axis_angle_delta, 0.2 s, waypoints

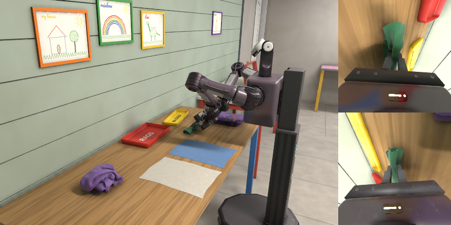R 486 -80 809, 74 16 -65, -66 0 -75, 15. L 486 36 810, 74 -16 -65, 66 0 75, 16. Base. Camera -280 1641 1486, 49 -82 -31, -86 -51 0

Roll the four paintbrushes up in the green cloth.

right position: -0.3 0.0 -0.3; rotation: -0.03 -1.00 0.00 5.8; gripper: 1.4
left position: -0.3 0.0 -0.2; rotation: -0.03 -1.00 0.00 5.8; gripper: 1.4
base: 0.0 0.0 0.0
